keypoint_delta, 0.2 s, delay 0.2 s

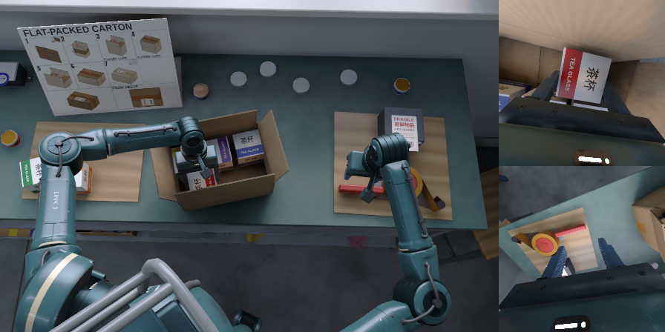R 281 1007 293, -1 100 2, -99 -1 12, 60. L -138 1171 330, 6 94 -34, -98 -2 -21, 79. Base. Camera 1265, 0 95 30, 100 0 0

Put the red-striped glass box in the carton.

R500500500 L500513500505500501496500499 B500500500
